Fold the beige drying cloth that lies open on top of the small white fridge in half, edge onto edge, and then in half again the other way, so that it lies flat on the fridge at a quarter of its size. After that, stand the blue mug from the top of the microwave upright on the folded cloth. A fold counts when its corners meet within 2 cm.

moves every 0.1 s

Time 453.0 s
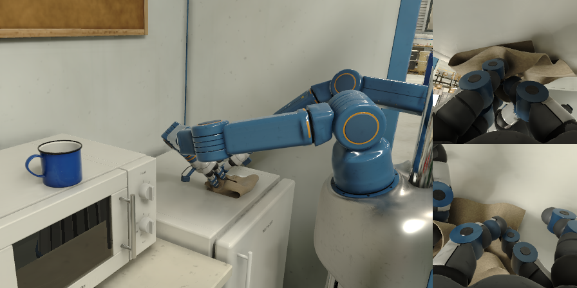C518 R510631585431572513513494599014t500491614i515552618m484503617e603547548 L504633563563574523447520582000t500504616i519495618m483491620e499574482

hold
R505495505495503502500t500493501i500486501m501506502
R510491511489506503500t500478503i500477500m501521501
R513489514485507504500t500477502i500482499m501530500
R513490514484507504500t500484501
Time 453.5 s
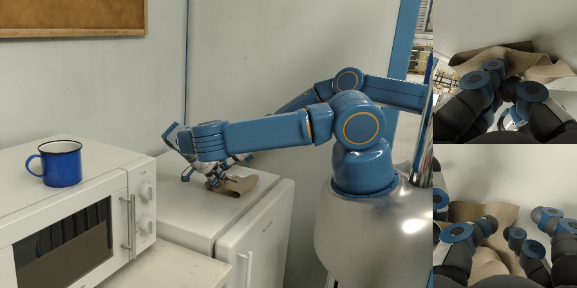C518 R513628588430571508520508598026t500477616i515537618m485513619e607546552 L504633563563574523447520582000t500504616i519495618m483491620e499574482

R513493516484508504500t500489499m500520499
R514495516483508504500
R515497516483508505500
R515498517484508505500t500498500
R513499514486507504500
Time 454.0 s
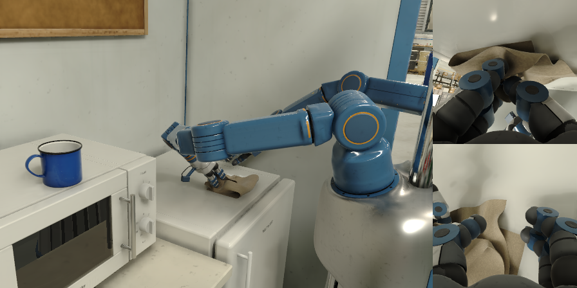C518 R521626598425566497532540586044t500466616i515533617m485532618e613550557 L504633563563574523447520582000t500504616i519495618m483491620e499574482

R510499510490506502500
R506499506495503501500
hold
R500500500500500500500
hold
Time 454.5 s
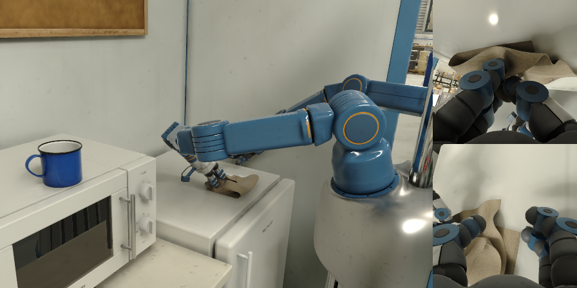C518 R523625601424565495536549580045t500466616i515533617m485533618e615552559 L504633563563574523447520582000t500504616i519495618m483491620e499574482

R500500499 L501498499500499501500
L504493498499498503500
L507488496497497504500
L509487495497496505500
L510486495497496505500
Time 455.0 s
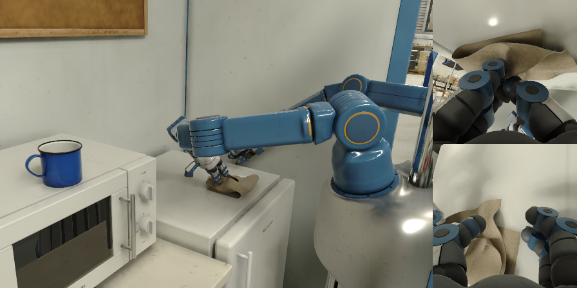C518 R523625601424565495536549580045t500466616i515533617m485533618e615552559 L506629562559577523443520580000t500504616i519495618m483491620e498569477

L510487495497497505500
L510487495497497504500
L511488494497497504500e497487492
L512488494498497503500e498490490
L513489494498498503500
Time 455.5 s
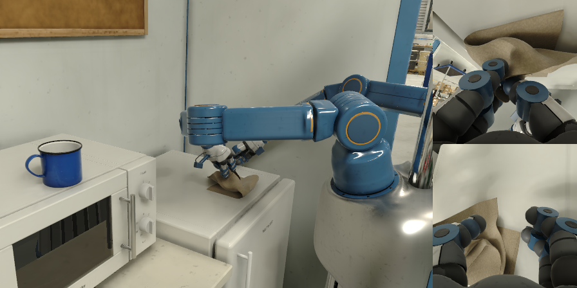C518 R523626601424565495536549580045t500466616i515533617m485533618e615552559 L513622559550584522436519574000t500504616i519495618m483491620e496561472

L513489494498498503500
L512491494498498502500
L510491495499499502500
L506494497
L502498499
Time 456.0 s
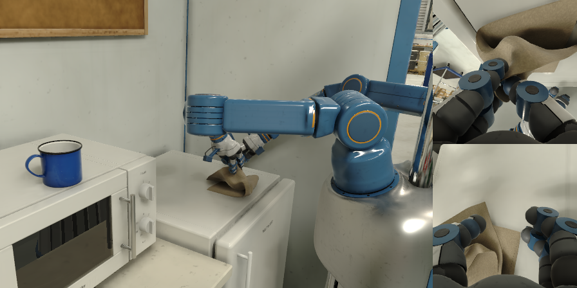C518 R523625601424565495536549580045t500466616i515533617m485533618e615552559 L519617557546586520433518572000t500504616i519495618m483491620e495554470

hold
hold
hold
R507501497498500500500 L500500500500499500500
R514502493496499500500
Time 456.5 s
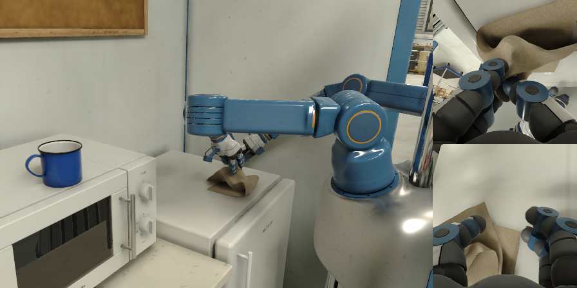C518 R524626600424565494536549579045t500466616i515533617m485533618e615551559 L519618557546586521433518572000t500504616i519495618m483491620e495555470

R518503492495498500500e516494510
R518504491495498500500 L501499499
R519504491495499499500
R519503491495499499500
R516503492496498500500
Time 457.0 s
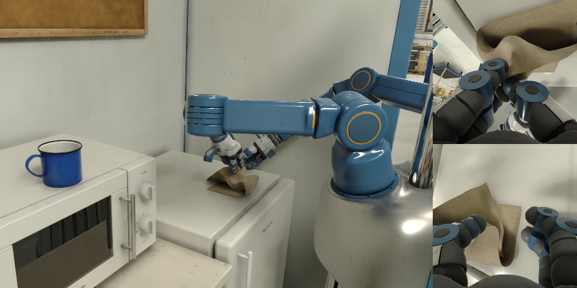C518 R533628597425565487535555576045t500466616i515533617m485533618e624547564 L519617557546586521433518572000t500504616i519495618m483491620e495555470

R513502494497498500500
R507501497
hold
hold
hold
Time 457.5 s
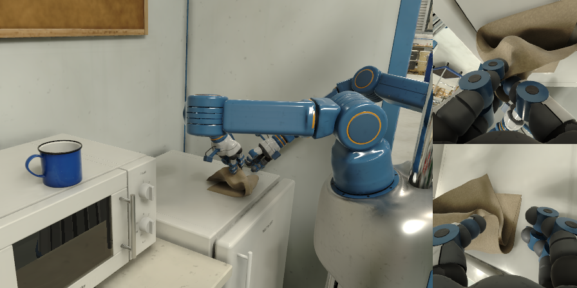C518 R538629595425564483533558574045t500466616i515533617m485533618e626546565 L519617557546586521433518572000t500504616i519495618m483491620e495555470

L503491499500499501500
L506482498499497502500
L507478497499496502500
L508477497499496502500
L508477496499496503500
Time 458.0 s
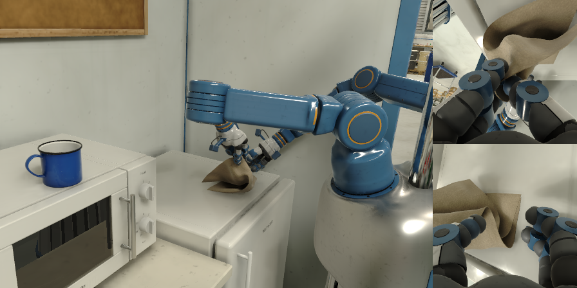C518 R538629595425564483533558574045t500466616i515533617m485533618e626546565 L522609556542588522429517568000t500504616i519495618m483491620e496547468

L509478495498495503500
L513482493498494503500
L517487490498495503500
L519495488499495503500
L519503486499495502500e502490493
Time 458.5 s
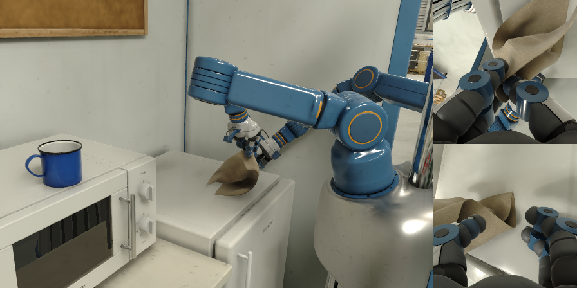C518 R538629595425564483533558574045t500466616i515533617m485533618e626546565 L530601552534591523421515560000t500504616i519495618m483491620e497534465

L519507485498495502500e501493494
L518507486498496502500
L517506489499497502500
L514505491499497502500
L507503494
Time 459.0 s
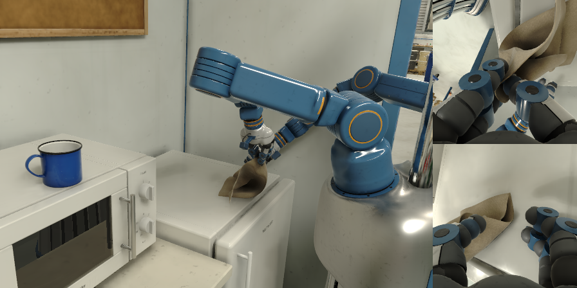C518 R538629595425564483533558574045t500466616i515533617m485533618e626546565 L539604546529593523416513553000t500504616i519495618m483491620e498530464

L502501498
hold
hold
hold
hold
